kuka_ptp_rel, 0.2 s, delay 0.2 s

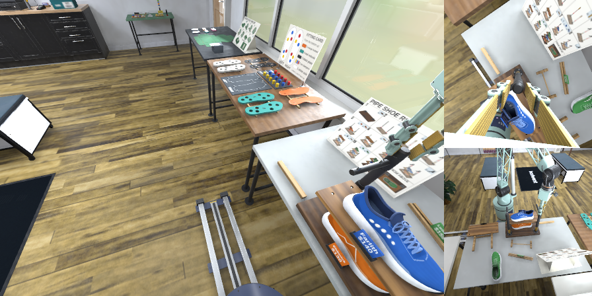R joints -3 12 114 0 54 167, 611 29 381, 0 0 -100, 27 -96 0, 45. Torso joints 23. Base. Head 37 48. Camera 43 258 731, 53 41 -74, 61 -80 0

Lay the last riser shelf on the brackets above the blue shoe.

PTP_REL {A1 0.00, A2 -0.64, A3 -0.83, A4 -0.01, A5 1.43, A6 0.01}
GRIP(48.8)
